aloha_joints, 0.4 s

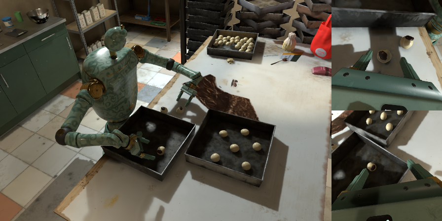R joints 34 77 -21 108 -98 63 -45, 529 -354 192, 51 51 -69, 71 -71 0, 110. L joints 50 46 -41 90 137 -110 134, 462 205 77, -27 -66 -70, -93 37 1, 78. Torso joints 259. Base. Camera 1061 -1047 1211, -39 65 -66, 89 46 -6
[0.867, 0.796, -0.716, 1.562, 2.399, -1.926, 2.332, 0.71, 0.588, 1.337, -0.368, 1.883, -1.706, 1.092, -0.790, 1.00, 0.259, 0.000, 0.000, 0.000]

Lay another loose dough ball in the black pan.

[0.811, 0.728, -0.724, 1.488, 2.298, -1.872, 2.238, 0.71, 0.588, 1.337, -0.368, 1.883, -1.706, 1.092, -0.790, 1.00, 0.259, 0.000, 0.000, 0.000]
